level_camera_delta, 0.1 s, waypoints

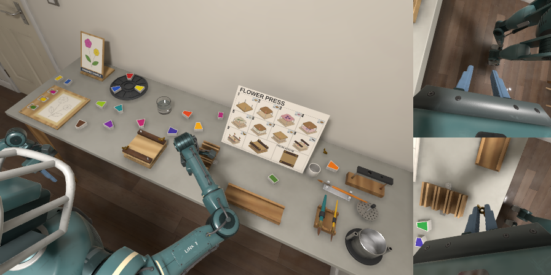R 9 917 549, 27 96 3, 9 0 -100, 13. L -562 936 530, 44 87 -22, -43 -1 -90, 40. Base. Camera 1046, 3 78 62, 100 -4 0

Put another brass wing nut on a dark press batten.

R398500551500502501487 L500500500500500500500 B500500500
